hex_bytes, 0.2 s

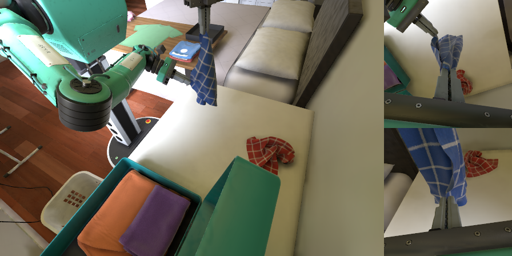R -46 450 602, 86 48 -16, -19 2 -98, 2. L 25 247 600, 0 100 -5, 89 2 45, 2. Base. Camera 1450, -5 79 61, 100 6 0

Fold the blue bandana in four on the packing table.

8077F27AB7C576380CF7D7B982682282D7D49B9F5C800800800
